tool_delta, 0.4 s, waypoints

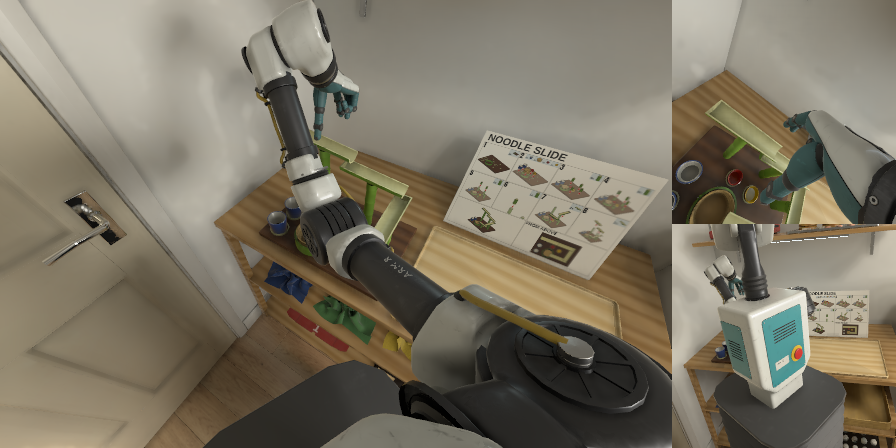R -6 301 579, 1 100 2, 52 -2 86, 96, tips 15 -12 123, 23 106 124, 6 107 125, -10 40 66, -22 39 60. Base. Head -29 47. Camera 1450, 1 75 66, 100 -2 0

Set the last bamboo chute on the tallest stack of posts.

done
